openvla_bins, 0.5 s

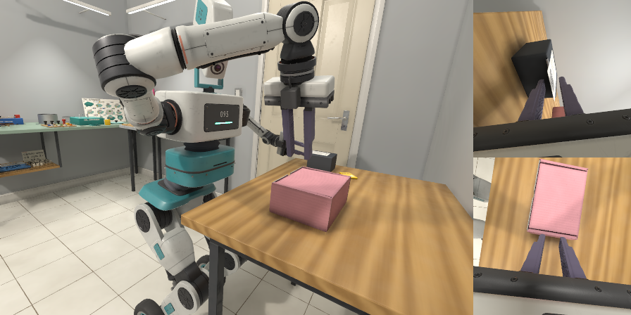R 146 -14 516, 17 84 52, 81 17 -55, 30. L 352 -33 1115, 65 31 -70, 12 -94 -32, 30. Base. Camera 1090, 5 -97 -24

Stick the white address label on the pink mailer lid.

128 128 128 128 128 128 60 128 128 128 128 128 128 0 128 128 128
